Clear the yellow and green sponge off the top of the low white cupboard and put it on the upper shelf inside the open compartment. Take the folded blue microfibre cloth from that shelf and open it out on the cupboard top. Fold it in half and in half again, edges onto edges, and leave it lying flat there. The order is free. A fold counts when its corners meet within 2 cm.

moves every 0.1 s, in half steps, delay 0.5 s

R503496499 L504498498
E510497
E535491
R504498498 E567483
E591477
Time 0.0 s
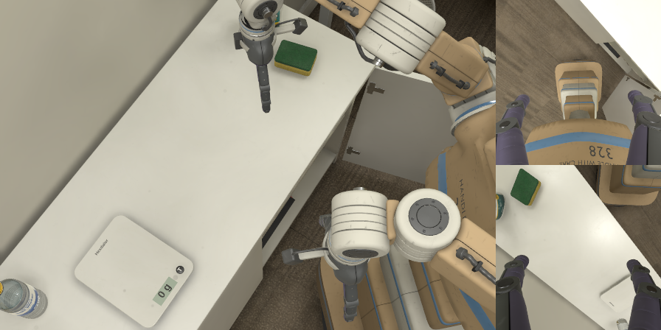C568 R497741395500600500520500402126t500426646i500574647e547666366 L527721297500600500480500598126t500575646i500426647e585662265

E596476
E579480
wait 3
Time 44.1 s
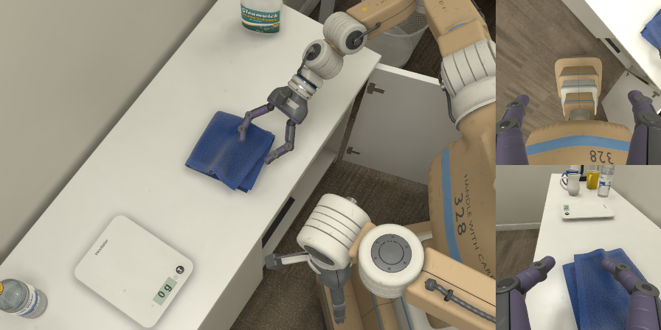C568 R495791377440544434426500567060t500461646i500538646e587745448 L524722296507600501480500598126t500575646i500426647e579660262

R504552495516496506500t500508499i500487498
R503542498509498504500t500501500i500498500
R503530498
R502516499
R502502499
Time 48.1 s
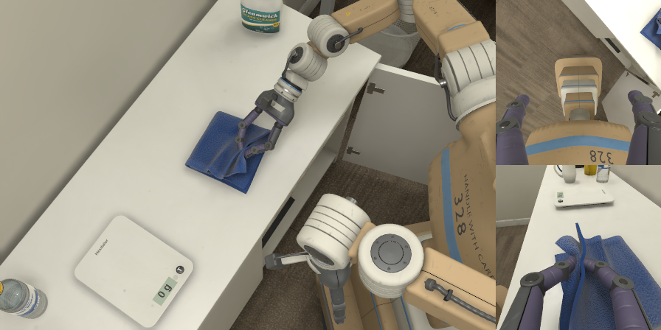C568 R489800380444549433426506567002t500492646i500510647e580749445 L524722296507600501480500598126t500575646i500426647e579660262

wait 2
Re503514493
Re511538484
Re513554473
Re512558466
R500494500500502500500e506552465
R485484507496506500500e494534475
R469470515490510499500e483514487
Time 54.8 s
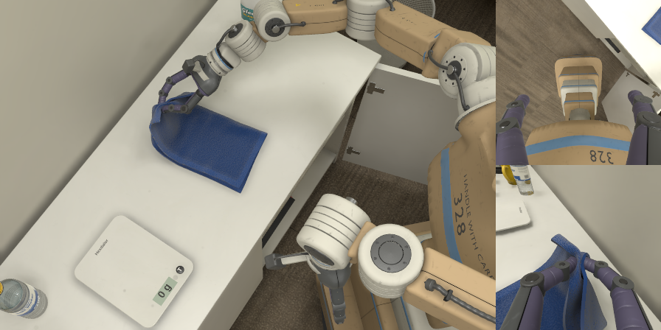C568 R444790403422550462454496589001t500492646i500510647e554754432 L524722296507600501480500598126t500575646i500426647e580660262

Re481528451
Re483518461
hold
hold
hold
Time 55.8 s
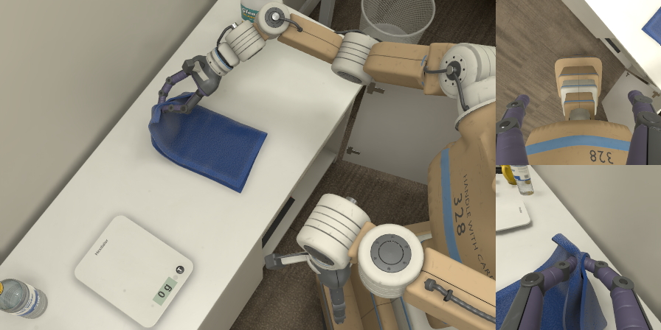C568 R444790403422550462454496589001t500492646i500510647e550766417 L524722296507600501480500598126t500575646i500426647e580660262

hold
R484502494498506501500
R462506489496512500500
R448510485496516500500
R445512485494518502500
R458518489494516499500
R473524498492514495500
R490526511491512494500
R505526518491510494500
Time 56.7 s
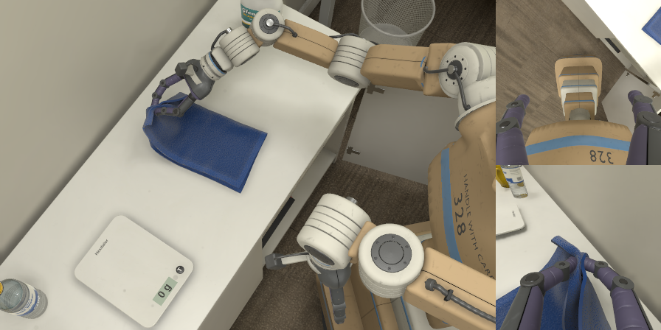C568 R437792402420549466461498592001t500492646i500510647e546766413 L523722296507600501480500598126t500575646i500426647e580660262

R514520526491508494500
R519518530491508494500
R521518529489508493500
R521518529487510494500
R518518529484510494500
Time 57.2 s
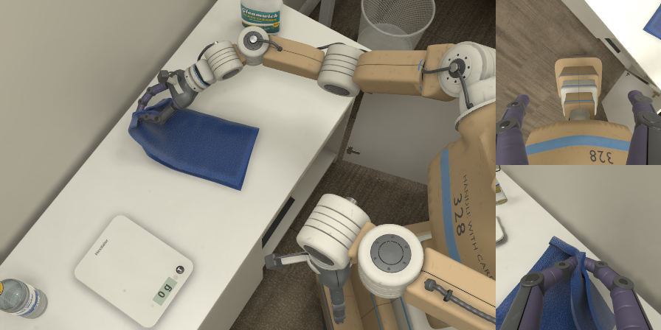C568 R430799403418550472471506596001t500493646i500510647e542764409 L524722296507600501480500598126t500575646i500426647e580660262

R516518525481512493500
R513512520482512495500
R511510514487508494500
R507504507492504498500
R506498501497502499500
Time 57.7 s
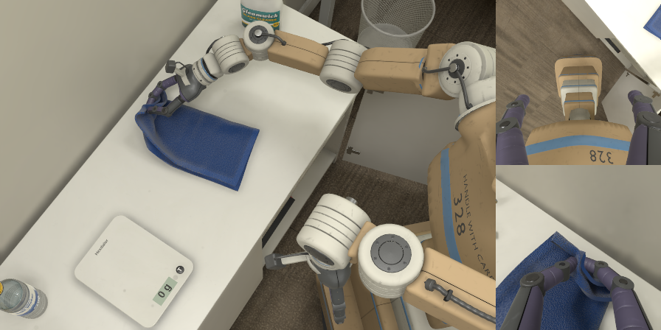C568 R434805411419552473480519596001t500493646i500510647e544764412 L524722296507600501480500598126t500575646i500426647e580660262

hold
hold
hold
hold
hold
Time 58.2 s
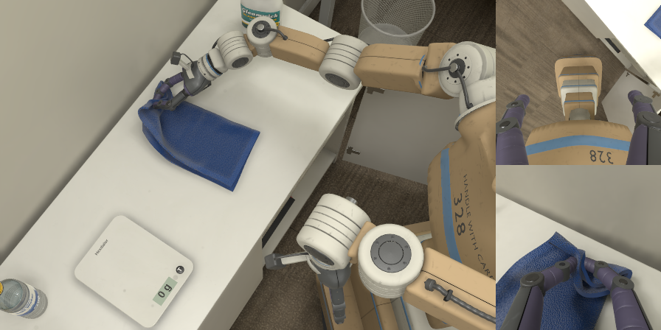C568 R436808415419552472487529595001t500493646i500510647e544763413 L524722296507600501480500598126t500575646i500426647e580660262

R505494497
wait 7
Rt500530480i500455466
Rt500509493i500477486
Rt500477501i500516499
Rt500466501i500536499
Rt500460500i500542499
Rt500476499i500528500
Rt500492499i500515499
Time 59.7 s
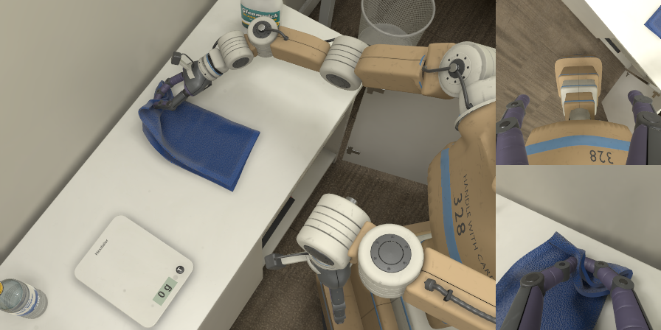C568 R436808415419552473487529595002t500492646i500510647e544764413 L524722296507600501480500598126t500575646i500426647e580660262

Ri500508499
R503494498
R503492501i500503500
R503488501
R503482501i500500501
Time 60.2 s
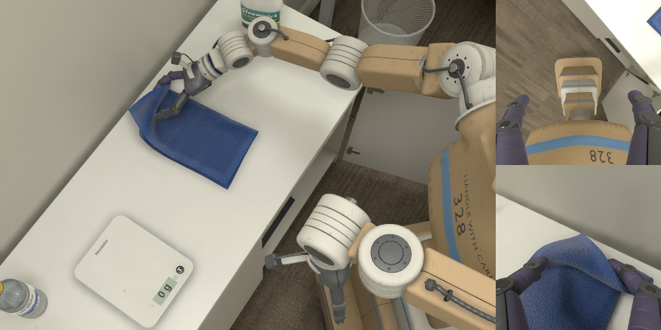C568 R436808415419552473487529595080t500451646i500548646e544764413 L524722296507600501480500598126t500575646i500426647e580660262

R501474502503502501500i500499500
R500460500508508505500i500496500
R507450493511512507500i500496500
R528446477517518508500
R549450462518520510500
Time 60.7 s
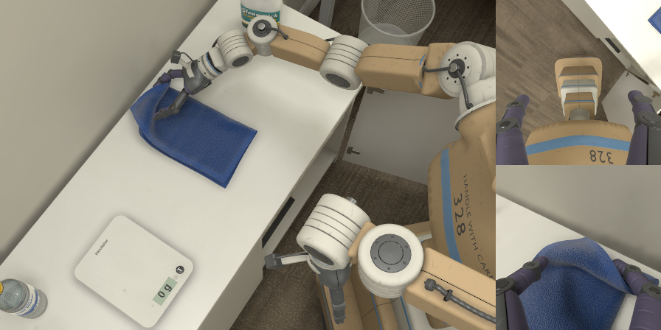C568 R436806415419552473487529595083t500452646i500552646e544763413 L524722296507600501480500598126t500575646i500426647e580660262

R566464447516518511500
R575478438515516509500i500499500
R579484434515516509500
R575484436515514509500
R574486437514514508500
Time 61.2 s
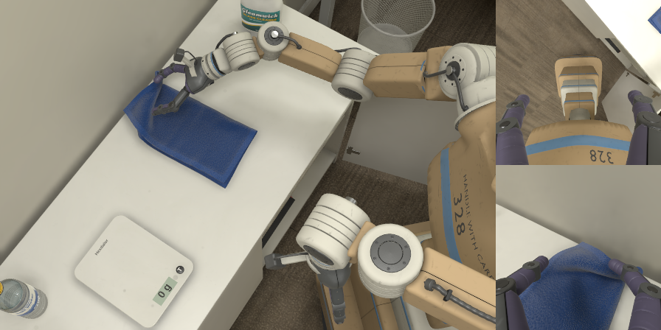C568 R441795412414550489497517598079t500452646i500548646e555775408 L524722296507600501480500598126t500575646i500426647e580660262

R567488445513512506500
R551492461509510504500e534510483
R532496475507506503500
R514498489
hold
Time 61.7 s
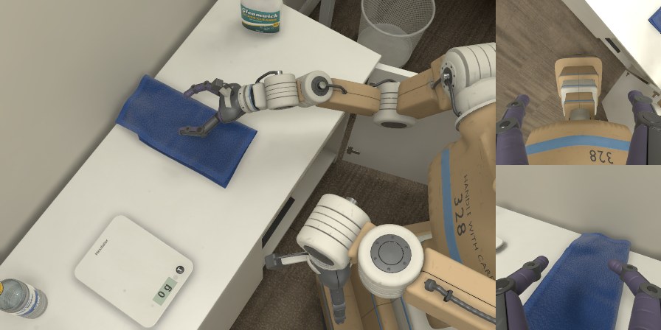C568 R460791396410543507510504599079t500452646i500547646e576788398 L524722296507600501480500598126t500575646i500426647e579660262

hold
hold
hold
hold
R499498498
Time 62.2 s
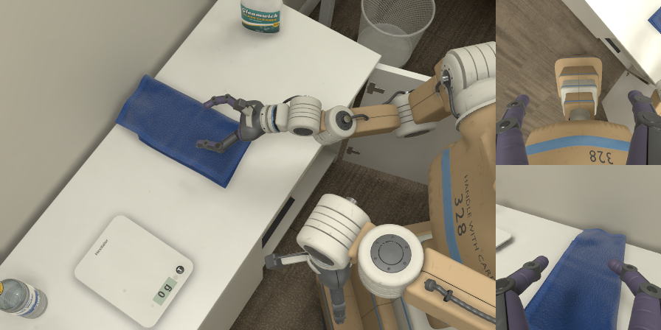C568 R467790391410541513514500599079t500452646i500547646e582789395 L524722296507600501480500598126t500575646i500426647e579660262

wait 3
R503520498498500494500
R506546498499500487500
R506568498498500482500
R504572500496500483500
R504562500497500488500
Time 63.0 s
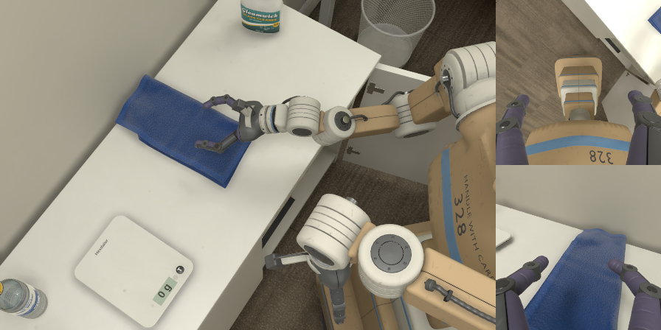C568 R467790391410541513514500599079t500452646i500547646e582789395 L524722296507600501480500598126t500575646i500426647e579660262

R506546498e503500501
R507532496501502497500
R510522494
R520510487500502500500
R531502482500504500500
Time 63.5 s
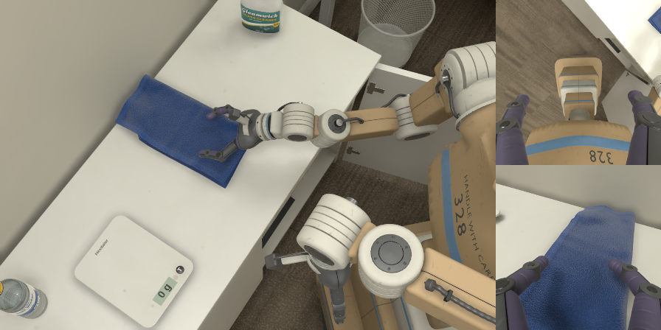C568 R467807391416552512514500599079t500452646i500547646e583790393 L524722296507600501480500598126t500575646i500426647e579660262

R539498480500506500500
R539496480500506500500
R538496478500506500500t500500501
R535496480501506502500
R530486483501506502500
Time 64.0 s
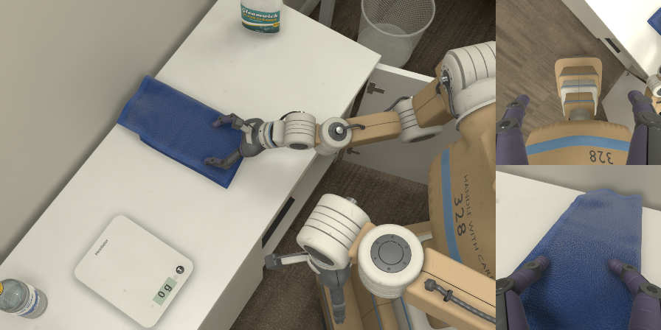C568 R471813389417553514516500599079t500452646i500547646e586790392 L524722296507600501480500598126t500575646i500426647e579660262

R520472487502504503500i500499501
R501452490503502505500e483502485
R479440492502502506500
R448440493502504506500
R421446488503506508500i500500499
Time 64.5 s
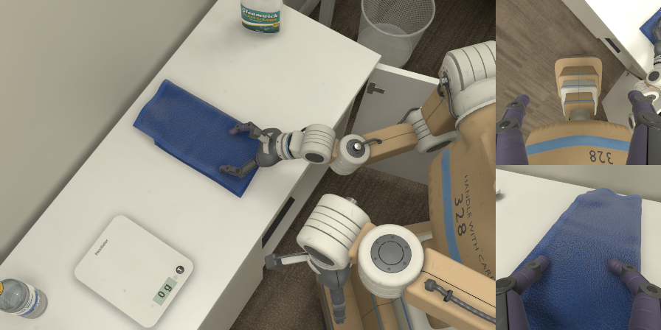C568 R481812384417553518521500598079t500452647i500547646e592791386 L524722296507600501480500598126t500575646i500426647e579660262

R409452484503506508500
R415456485502506506500
R434464490502506506500i500501500
R456474495e453484489
R481484496e476490499
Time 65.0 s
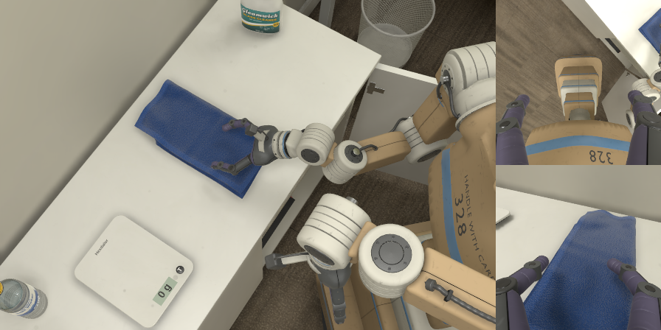C568 R471799382415548522524500597078t500452647i500546647e580791379 L524722296507600501480500598126t500575646i500426647e579660262

Re489496502
hold
hold
R503508498499504498500t500505499i500494500
R506520498498508497500t500511499i500488500
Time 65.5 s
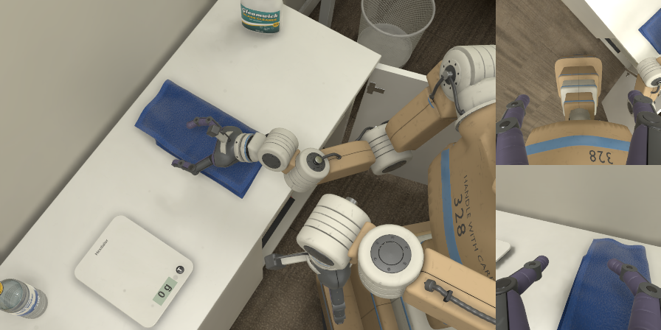C568 R455791380414545525528499596078t500452647i500547646e564786374 L524722296507600501480500598126t500575646i500426647e579660262

R509524499498508497500t500511500i500488500
R511524498498508497500t500511500i500488500
R509526499498508494500t500511500i500488500
R508524497498508494500t500503499i500495499
R508524497500508496500t500514496i500479494
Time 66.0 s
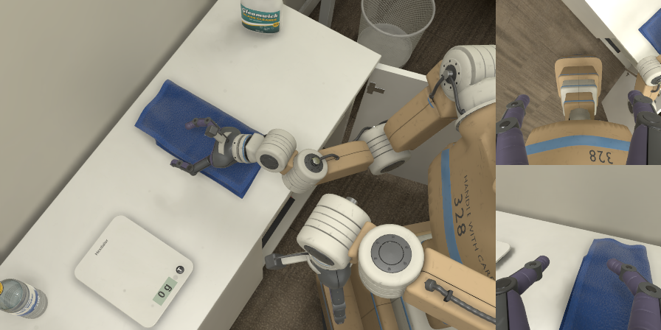C568 R455794380415546527531500595068t500457646i500542646e564786373 L524722296507600501480500598126t500575646i500426647e579660262

R508524497498508497500t500504499i500494499
R509524499498506497500t500516496i500479493
R507524500498506497500t500498502i500506503
R504526500498504497500
R503526498t500493503
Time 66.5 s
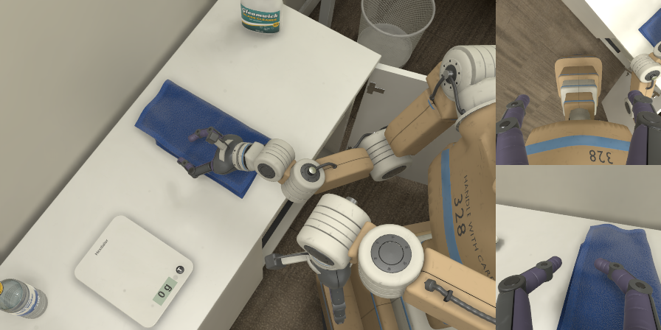C568 R457801380420550532537500593037t500472645i500525645e564786370 L524722296507600501480500598126t500575646i500426647e579660262

R503526498
R503522498
R502512499
hold
hold
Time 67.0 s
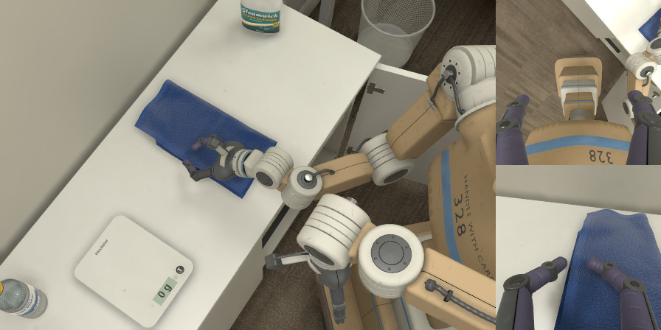C568 R458809380422553535541501591031t500475646i500523646e565786368 L524722296507600501480500598126t500575646i500426647e579660262

hold
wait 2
R503496501i500501500
hold
R503496501
hold
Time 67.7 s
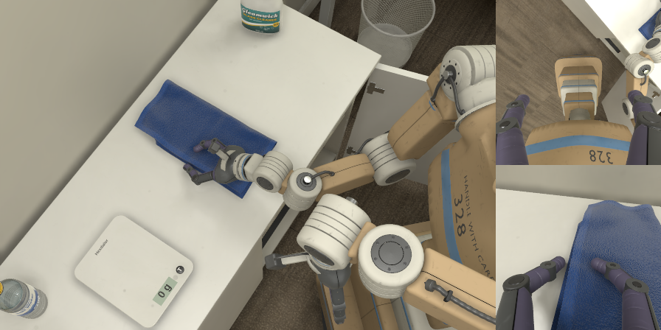C568 R458812380422553535541501591034t500475646i500525646e566786368 L524722296507600501480500598126t500575646i500426647e579660262

hold
Rt500505500i500496500
hold
Rt500505500i500495500
Rt500505500i500495500
Rt500505500i500495500
Rt500505500i500495500
Rt500505500i500495500
Rt500505500i500495500
Rt500505500i500495500
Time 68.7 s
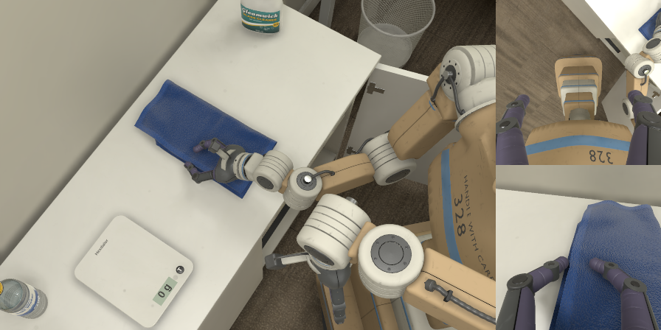C568 R458812380422553535541501591025t500480646i500521647e566786368 L524722296507600501480500598126t500575646i500426647e579660262

Rt500505500i500494500
Rt500506500i500494500
Rt500506500i500494500
Rt500506500i500493500
Rt500506499i500493499
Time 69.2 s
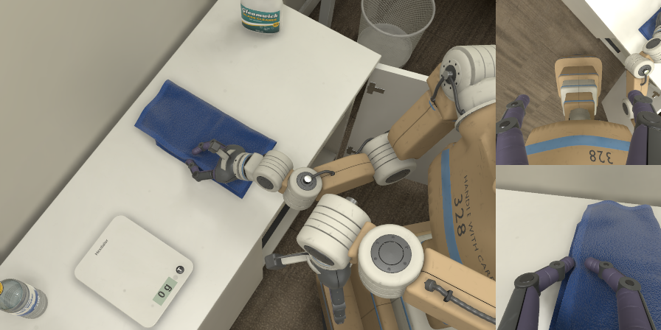C568 R458812380422553535541501591011t500488646i500515647e566786368 L524722296507600501480500598126t500575646i500426647e579660262

Rt500506499i500491499
Rt500510495i500485493
Rt500524487i500466480
Rt500535476i500453463
Rt500536473i500450458
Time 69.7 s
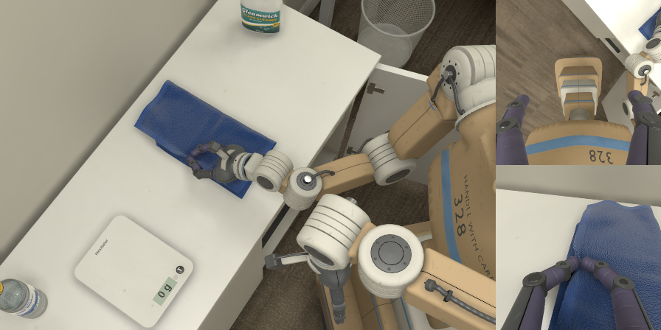C568 R458812380422553535541501591000t500494648i500510649e566786368 L524722296507600501480500598126t500575646i500426647e579660262

Rt500535474i500451459
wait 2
R502494499t500530478i500456465
R502492499t500511491i500477485
R504490502495500503500t500486498i500506497e499500510
R505490504489500505500t500478501i500520500
R505490504t500479502i500521502
Ri500515502
hold
Ri500502500
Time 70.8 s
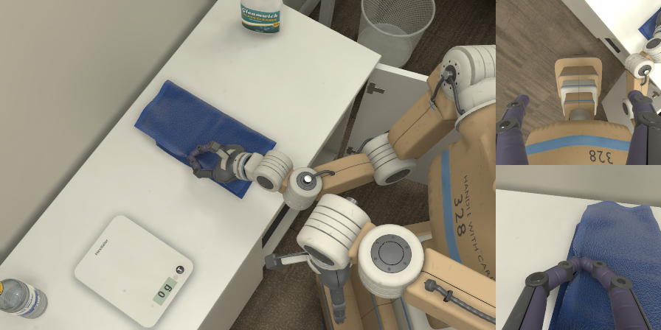C568 R458812380422553535541501591000t500496645i500506646e566786369 L524722296507600501480500598126t500575646i500426647e579660262

R502500499
R503504498
R503506498
R502504499
R502502499
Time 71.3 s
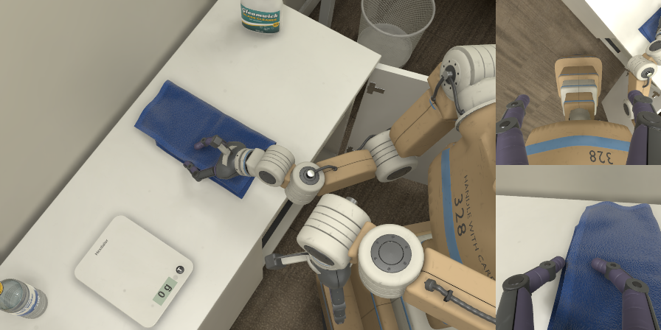C568 R459811381421553532541506591036t500473646i500526647e567787370 L524722296507600501480500598126t500575646i500426647e579660262

hold
hold
hold
Rt500506500i500495500
hold
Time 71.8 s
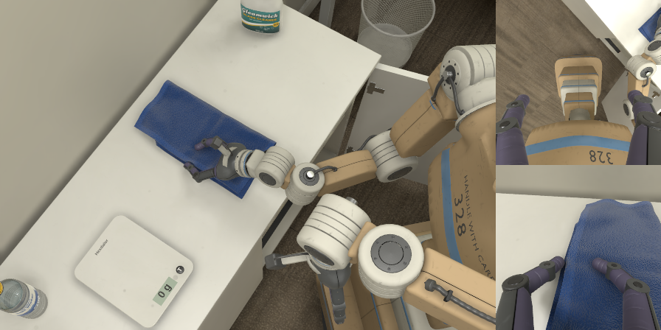C568 R459813381421553532541506591036t500473646i500526647e568787370 L524722296507600501480500598126t500575646i500426647e579660262

Rt500506500i500495500
Rt500506500i500495500
Rt500506500i500495500
Rt500506500i500495500
Rt500506500i500494500
Rt500506500i500494500
